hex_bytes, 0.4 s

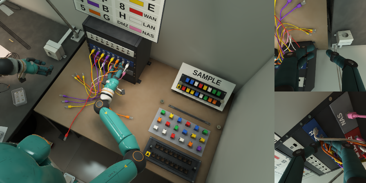R -55 966 607, 33 -3 94, -50 84 21, 10, tips 0 -4 145, 12 14 144, -12 33 146. L -420 974 600, 38 78 50, -79 -1 62, 31, tips 0 24 145, 12 -23 147, -12 -23 147. Base. Camera 1171, 3 90 43, 100 -3 0

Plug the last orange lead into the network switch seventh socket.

800800800800800800FFF800800800800800800800800800800800800800800800C14800800800800800800800800800800800800
